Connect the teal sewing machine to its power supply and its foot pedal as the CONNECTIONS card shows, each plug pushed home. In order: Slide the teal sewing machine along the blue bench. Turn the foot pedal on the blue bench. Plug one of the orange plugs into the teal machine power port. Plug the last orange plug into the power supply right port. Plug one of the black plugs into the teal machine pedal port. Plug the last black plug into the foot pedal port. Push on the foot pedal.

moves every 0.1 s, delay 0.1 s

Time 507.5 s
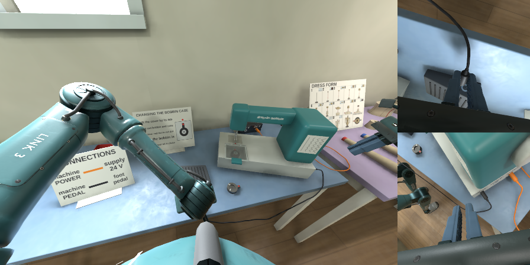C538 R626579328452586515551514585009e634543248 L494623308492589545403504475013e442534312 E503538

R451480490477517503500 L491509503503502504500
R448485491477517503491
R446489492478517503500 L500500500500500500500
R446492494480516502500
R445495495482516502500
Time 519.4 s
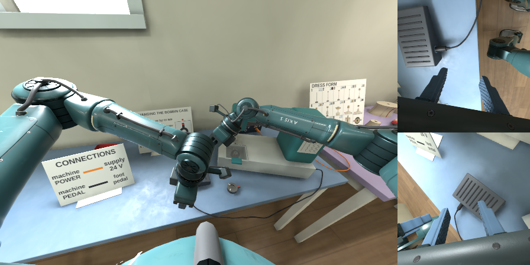C538 R503589336438578493534535587050e598551296 L489600300482598510493509401055e428531310 E503538

R505482498520476502500 L499477490494471498500
R506481498518479501500 L499477491495475499500
R505482497514484501500 L498479492496481500500
R504484497510488501500 L499483494497486500500
R503491499 L500491497
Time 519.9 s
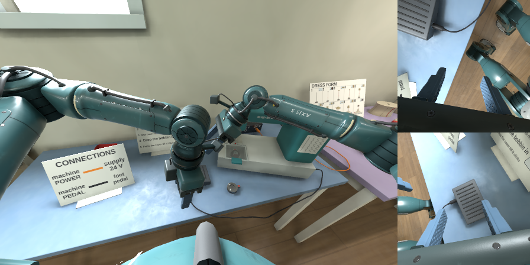C538 R506580334439579496497504600060e601548295 L488588295484599493537500407060e423525308 E503538

R501497500501498500500 L500497499499498501500
hold
hold
hold
hold
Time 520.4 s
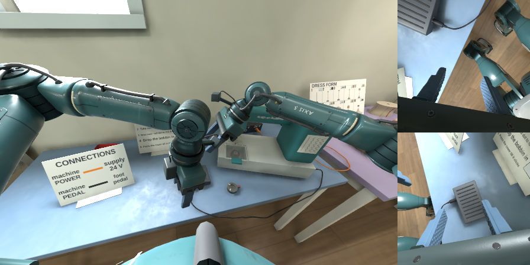C538 R507578334439579495494501600060e601547295 L488586294484598492541499409060e423524308 E503538

hold
hold
hold
hold
hold
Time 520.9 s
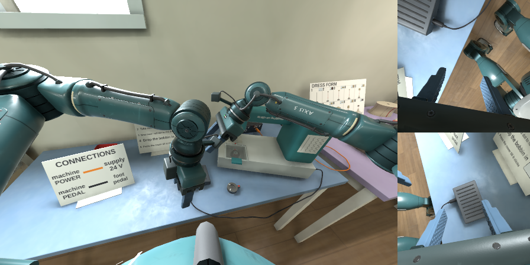C538 R506578334439579495494501600060e601547295 L488586294484598492541499409060e423524308 E503538

done
